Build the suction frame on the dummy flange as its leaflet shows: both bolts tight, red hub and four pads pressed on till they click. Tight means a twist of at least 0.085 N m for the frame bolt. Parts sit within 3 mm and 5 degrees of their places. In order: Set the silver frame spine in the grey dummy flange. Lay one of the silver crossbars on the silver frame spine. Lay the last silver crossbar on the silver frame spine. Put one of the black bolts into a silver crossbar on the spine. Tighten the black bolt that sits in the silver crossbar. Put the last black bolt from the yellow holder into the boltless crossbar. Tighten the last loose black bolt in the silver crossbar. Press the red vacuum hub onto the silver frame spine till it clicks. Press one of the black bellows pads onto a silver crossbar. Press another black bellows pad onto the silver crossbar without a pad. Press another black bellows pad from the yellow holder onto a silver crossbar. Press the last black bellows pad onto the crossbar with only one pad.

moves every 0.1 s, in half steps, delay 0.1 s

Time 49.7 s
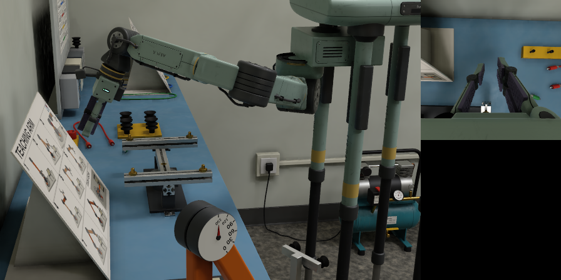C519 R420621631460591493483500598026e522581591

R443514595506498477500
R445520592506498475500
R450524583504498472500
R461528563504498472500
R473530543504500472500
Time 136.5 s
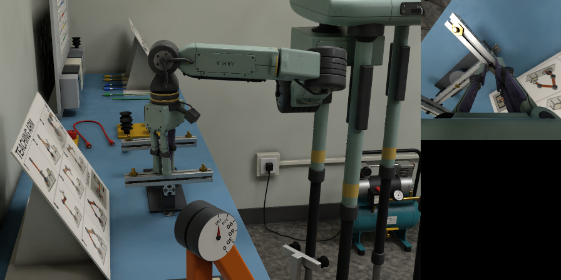C519 R476624572500600500457500410018e565571584

hold
hold
hold
hold
hold
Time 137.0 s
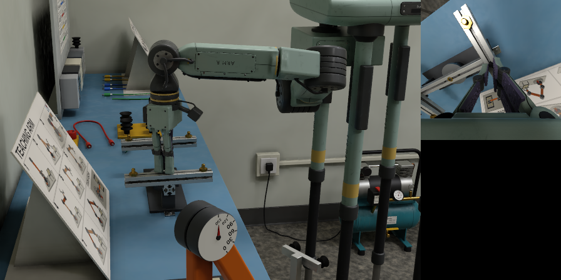C519 R476624572500600500470500405008e565571584

R501500502500548500500
R503500505500596500500e503530488
R505500505500620500500
R505500503500620500500
R505500503500618500500
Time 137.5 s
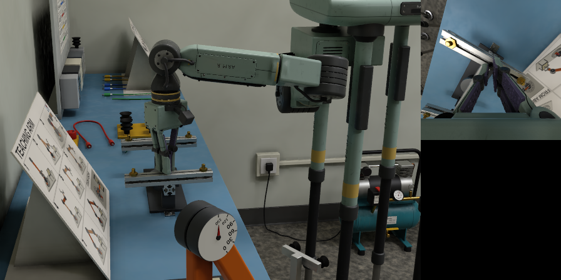C519 R477624573500600500418500443008e566575583

R506500501500618500500
R506500499500620500500
R506500499500620500500
R505500497500620500500e502504499
R505500497500620500500
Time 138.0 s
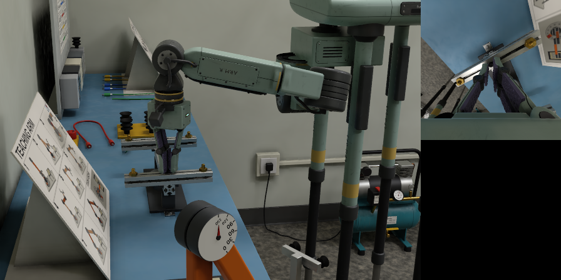C519 R478624573500600500410500543008e566582581

R505500495500622500500e502504499
R503500495500622500500e503492503
R501502494500620500500
R501502494498618500500
R499500494498620500500e498494501
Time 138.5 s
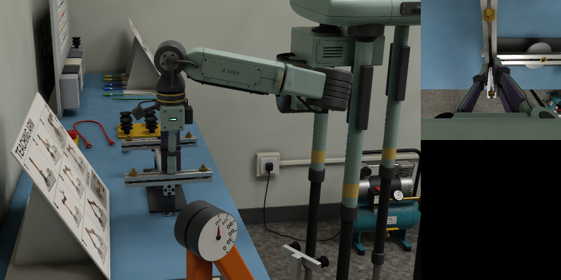C519 R479624571500600500496500600008e567582581

R497500495500620500500
R497502495500620500500
R495502497500622500500e492498500
R495502497498622500500e495488503
R494502499498622500500
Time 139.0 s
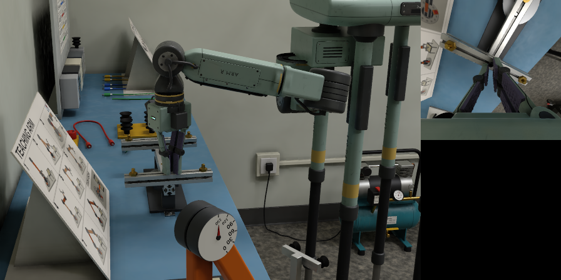C519 R478624570500600500585500552008e566583580

R494502501500622500500e491512496
R494502501500620500500e494494501
R493502503500620500500
R493502503500612500500
R495502503500572500500
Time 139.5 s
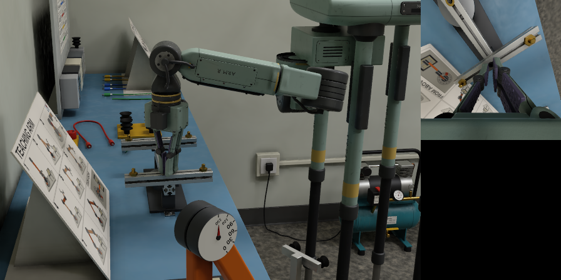C519 R477624570500600500587500450008e565582580

R498502501500530500500
hold
hold
R500502500500516500500
R500502502500532500500
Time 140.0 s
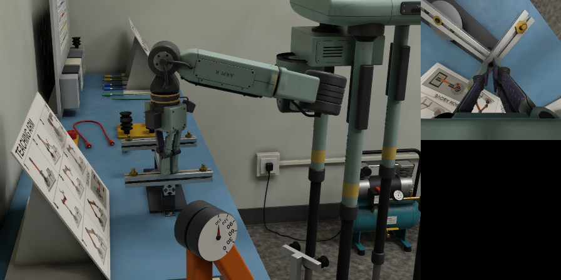C519 R476624570500600500573500431008e564584580

R500502502500526500500
R500502500500510500500
hold
hold
R500502502500518500500
